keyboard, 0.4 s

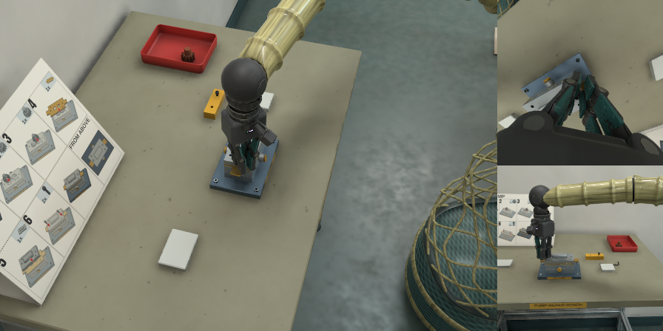R -9 1035 900, -1 100 0, -89 -1 -46, 9. Camera 1132, 0 76 65, 100 0 0

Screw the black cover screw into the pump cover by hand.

> a17 s1 e47 x9
